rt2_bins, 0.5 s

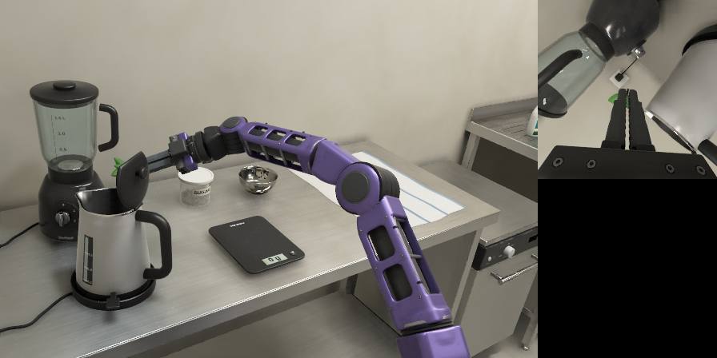R 693 -374 225, 88 25 -41, -47 62 -63, 4. Camera 233 647 775, 14 -88 -45, -98 -20 9

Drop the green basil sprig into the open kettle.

0 136 165 145 91 106 190 234
